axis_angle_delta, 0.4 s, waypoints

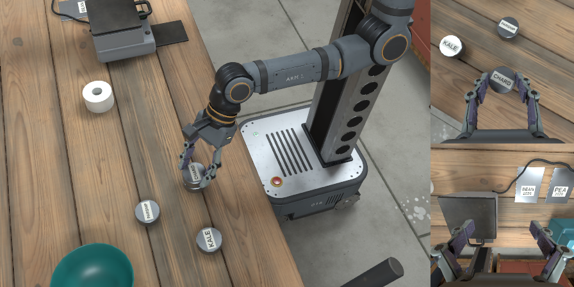R 641 -216 165, 0 0 -100, 0 -100 0, 106. L 528 369 50, 43 25 -87, 50 -87 0, 54. Camera 661 896 940, -18 -54 -82, -96 29 2

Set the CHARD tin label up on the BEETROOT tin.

right position: 0.0 0.0 0.0; rotation: 0.36 -0.92 0.15 0.1
left position: 0.0 0.0 -0.3; rotation: 0.42 -0.05 -0.91 0.4; gripper: 4.2
